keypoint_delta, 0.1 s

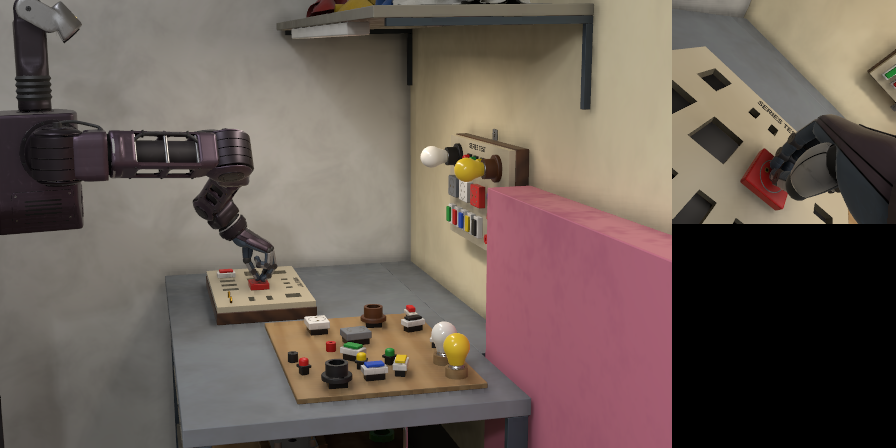R -178 501 2067, 2 100 1, 98 -2 22, 0, tips 13 35 103, 19 45 104, 5 46 104, -8 33 54, -18 33 50. Base. Camera 564, 0 18 98, 100 2 0

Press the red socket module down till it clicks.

R501501500488500496506501500t499492503i501505503m500503502r500500500l500500500 B500500500
